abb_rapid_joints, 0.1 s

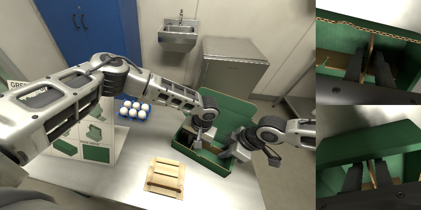R joints 91 47 -124 108 82 -43 -11, 404 -166 44, 7 25 -97, -96 30 0, 20. L joints 83 1 -112 79 87 -67 62, 414 -49 46, 0 0 -100, 30 95 0, 20. Torso joints 476. Base. Head 16 45. Camera 119 22 532, 68 19 -71, 27 -96 0
T_ROB_R: MoveAbsJ [90.8,46.7,-124.3,108.1,82.5,-43.2,-10.7], vmax, fine, tool0;
T_ROB_R: g_MoveTo 20.4;
T_ROB_L: MoveAbsJ [83.2,1.0,-111.8,78.6,87.3,-66.9,61.9], vmax, fine, tool0;
T_ROB_L: g_MoveTo 20.1;
Set_torso [476.2];
Set_base [0.0,0.0,0.0];
Set_head [15.8,44.9];

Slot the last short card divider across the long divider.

T_ROB_R: MoveAbsJ [94.2,48.6,-122.8,111.0,84.9,-46.6,-11.2], vmax, fine, tool0;
T_ROB_L: MoveAbsJ [85.6,2.0,-109.9,81.0,88.6,-69.2,62.5], vmax, fine, tool0;
Set_base [0.2,0.0,0.0];
